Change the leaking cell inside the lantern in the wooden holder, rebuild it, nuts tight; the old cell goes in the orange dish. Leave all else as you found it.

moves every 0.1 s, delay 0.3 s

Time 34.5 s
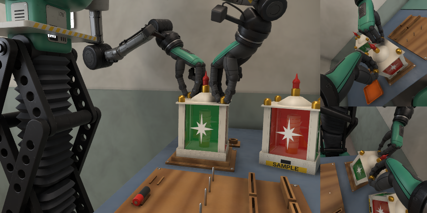C507 R538514399500600501459499591010t516534624i523558625m506558625r491541558l479541552e471447368 L520515434500600500411500546010t514466624i524441625m506441625r490459557l478459552e440484503

R500500499503522498500t500499500i500502500m500502500 L501499499500521502500t500502500i500499500m500498500
R499499499505530497500t500498500i500502500m500502500 L501499500500530503500t500502500i500498500m500498500
R499499499505533497500i500503500m500503500 L501499500500533504500t500502500i500497500m500497500
R499499500503541498500 L500500500500541504500
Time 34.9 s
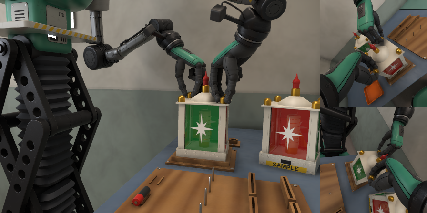C507 R538514399501600500465500594013t516532624i524560625m506560625r491540558l478540553e472446366 L520515434499600500415499552013t514468624i524440625m506440625r490459557l478459552e440484503

R499499500502551499500i500501500m500503500r500500502l500500502 L500500499500551502500i500498500r500500502l501500501e545484519
R499498502502556500500t499499500i500501500l501499502e456529478 L500500500500557501500m500499500r500500504l501501504
R499498502501556500500i500501500r499501504l501499503 L500499500500557501500i500499500m500499500r500501504
R499499502500555500500r499501504l501499503e469526504 L499500500500556501500i500499500r500500505l500500503
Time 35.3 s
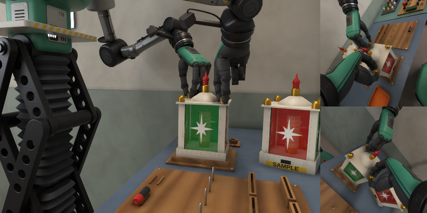C507 R538514399506600503517496599017t516530624i524563625m506563625r491540559l478540553e458457350 L520515434495600502452495588018t514470624i524437625m506437625r490459557l478459552e454480513

R500499501500556499500t499499500l500500502 L500500500500557501500r500500504l500500503
R501499501500558500500t499504500i500497500m500496500r500500504l500501503 L500500500499558501500t500497500i500504500m500503500r500500504l500501503e539489473
R503499500502560504500t500505500i500496500m500495500 L500500501496560500500t501496500m500504500
R502500500504555506500t500505500i500496500m500495500r500500502l500500502 L499500500495555501500t500496500i500505500
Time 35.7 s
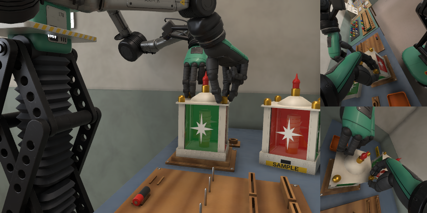C507 R537513399506600499581496558019t516530624i524564625m506564625r490540563l479538557e443467344 L520515434498600506528495596019t515470624i524436625m506436625r490460563l478460557e472474514

R501501500503534504500t501500500i500496500m500496500 L500500501497534501500t500501500i500504500m500504500
R500501500500506502500t501505499i500499500m500498499r500500499 L500500500499506501500t500497499i499501500m501500500
R500501500499473501500t502511497i499498499m500496498r500500497l500500498 L499500500500473500500t501491497i499504498m500502498r500499498l501499498
R499501500499450500500t502516495i499496498m499495497l501500497 L499500500500450500500t501486496i498506498m500504498r500500497
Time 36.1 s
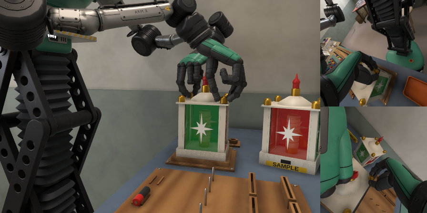C507 R537513399501600501599499485013t514532625i524560625m506560626r490540566l479539559e439476358 L520515434500600501587499549013t515468624i524440626m506440625r490460566l478461559e487469503

R500500500500440499500r500500497 L499500500499440500500l501499497
R500500500500439500500i499493498m500493498r500500497l501501497 L499499500499439500500i499506498m500505499r500500497e453513529
R501500500500440500500t500513496r500500497 L500499499499439499500t503488496m500505498r500500497l500500498
R501500500501440500500r500500497l501501498 L500499499499439499500r500500497l500500498
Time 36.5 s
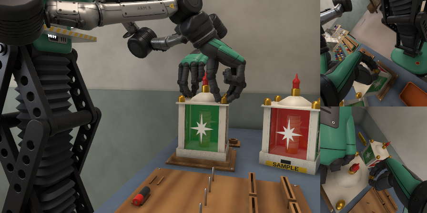C507 R537514399500600499596500527010t516535624i523560625m506559625r490540564l479539557e440474354 L520515434500600501560499580010t514466624i523441625m506441624r490460564l479460557e482470508

R501500500501439500500t499513496m500494497r500500497l500500498 L500499499499439499500i499506498r500500497l500500498e447517499
R500500501501439500500 L500499499499439499500
R500500501501446500500r500501497l500500498 L500499499499446499500r500499497l500499498
R500500501501455500500 L500498499499455499500
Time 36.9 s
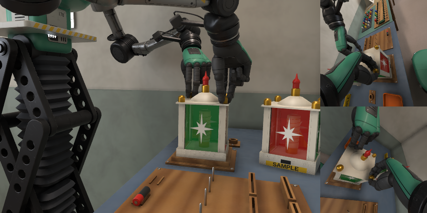C507 R537514399500600499544501590009t516535624i524559625m506558625r490540560l479540555e450464347 L520515434500600501480499598010t514466624i524441625m506441624r491460560l479460555e464475517

R500501501500461500500 L500498500500460499500
R499500501499472500500t498514495r499501499l500501499 L501498500500472500500r499499499l500499498
R499500500 L501498500500486500500
hold
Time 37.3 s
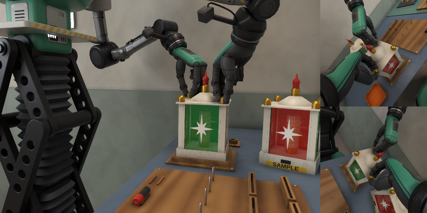C507 R538514399500600500475500597009t516534624i524559625m506558625r490541557l479540552e466453360 L520515434500600500421500561010t514466623i524441625m506441624r491459557l479459552e445482509

Ri499495498r500502499l500501499 L500499499r500498499
R500500500500500500500t499512496m500495498r500501499 Lt503489497i499505498r500499499
Rt500505498i500498499m500498499 Lt501495499i499502499m500502499
R500500501t500499500i500501500m500501500r500499501l500499501 Lt500501500i500499500m500499500r500501501
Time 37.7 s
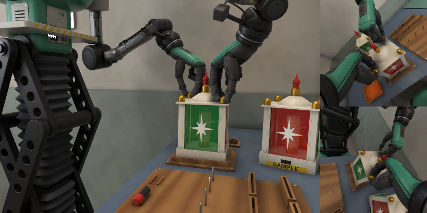C507 R538514399500600500458500591009t515535624i524559625m506559625r490542557l478541552e472446369 L520515434499600500411499545010t514466623i524441625m506441624r490458557l478458551e439485502

Rt500499500r500499501e500497497 L500499499i500499500
Rt500499500i500502500m500502500 Lt500501500i500498500m500498500
R500499499501509499500t500499500i500502500m500503500 L500499499500509501500t500501500i500498500m500498500
R500499500503521498500t500497500i500503500m500503500 L500499500500521502500i500498500m500498500
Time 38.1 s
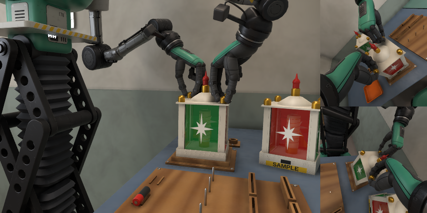C507 R538514399500600500458500591012t516533624i524560625m506559625r490542556l478541551e472445370 L520515434500600500411500545012t514468624i524440625m506440624r490458556l478458551e439485502

R499499498505530497500 L501500500500530502500t501501499
R498499499505533497500 L501500500500533503500
R498499499503541498500m500501500r500499502l501499502 L500500500500541503500e537487523
R499499501502551499500i500501500m500501500r500497503l501499504e457527467 L500499500500551502500
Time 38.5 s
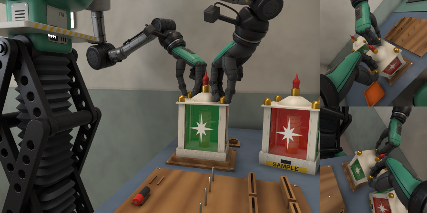C507 R538513400502600502475499597017t515530624i524563625m506563625r490542557l478541552e469449362 L520515434498600500421498561016t514469624i524438625m506438624r490458557l478458551e443484505

R499499501501556499500m500501500r500499506l501499503e454532482 L500499500500557501500e548483511
R500499501501556499500r500500504 L501500501500557500500
R500499501500555500500m500501500r500500503l500500502e468527507 L500500501500556500500
R500499501500556500500r500500502 L500500500500556501500
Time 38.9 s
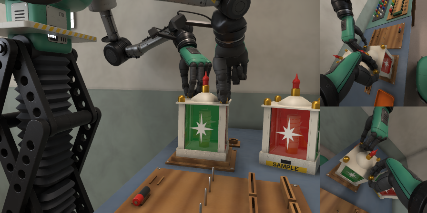C507 R537513399506600502536496593020t515529624i524564625m506564625r490539559l478540555e453460346 L520515433496600503471496595017t515470623i524438625m506438624r490458557l478458551e458479515

R501500502501558501500t500504500i500498500m500497500r500500503l500500504 L500500500500558501500t500500501i500503500m500502501r500501509l501503509
R502500500502560503500t500505500i500497500m500496500l501500503 L500500501497560501500t500499501i500504500m500503501
R502500499503555506500i500497500m500496500e506510536 L500500501496555501500t500498501i500504500m500504500
R501501499502534504500t500504500i500496500m500496500 L500500501497534501500t500497501i500501500m500503500
